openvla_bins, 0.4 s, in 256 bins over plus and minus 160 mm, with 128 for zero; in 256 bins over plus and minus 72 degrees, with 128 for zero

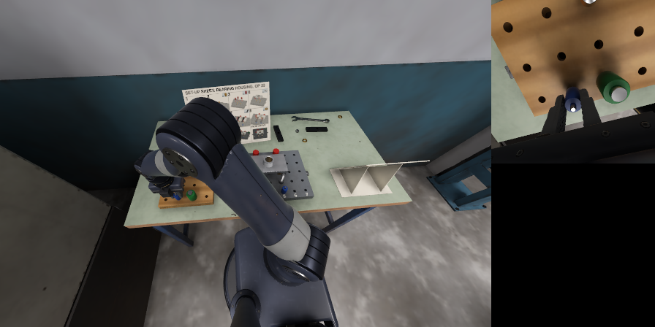R -286 131 679, 0 57 82, 100 -6 5, 23. Base. Head -5 55. Camera 695, 0 -57 -82

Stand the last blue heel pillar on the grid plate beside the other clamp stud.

149 97 86 128 128 128 0 128 128 128 128 128
